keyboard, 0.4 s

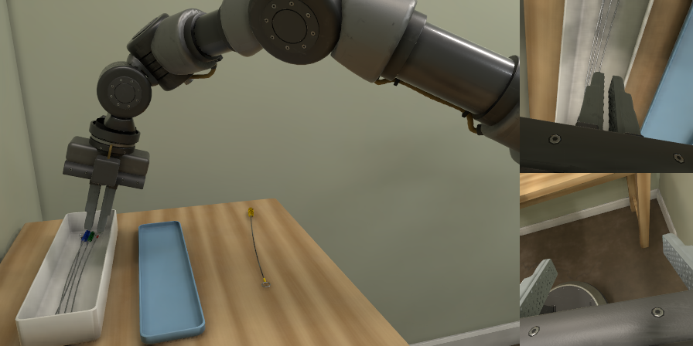R 554 117 852, -79 57 -25, -27 5 96, 110. L -250 259 585, -28 96 -4, 93 29 23, 7. Camera 349, 0 30 96, 100 0 0

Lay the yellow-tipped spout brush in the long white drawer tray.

L> d82 r18 w26 i6 e4 j5 z5
